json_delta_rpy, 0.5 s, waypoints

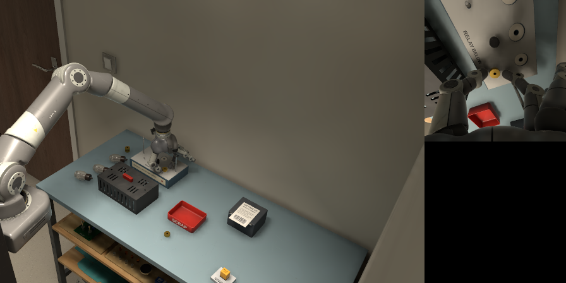R 688 -236 78, 6 -4 -100, 80 -59 7, 30, tips 0 -28 175, 30 123 158, 0 25 177, -30 123 158. Base. Camera -629 -861 1272, 77 25 -58, 37 -93 9

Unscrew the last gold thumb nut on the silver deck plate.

{"arm": {"position": {"x": 0.1, "y": 0.0, "z": -0.4}, "rotation": {"roll": 0.0, "pitch": 0.0, "yaw": 0.2}, "grip": 0.11, "thumb": {"thumb_x": 0.0, "thumb_y": 6.7, "thumb_z": -0.7}, "index": {"index_x": 0.0, "index_y": -0.5, "index_z": 0.6}, "middle": {"middle_x": 0.0, "middle_y": -9.1, "middle_z": -1.4}, "ring": {"ring_x": 0.0, "ring_y": -0.5, "ring_z": 0.5}}}
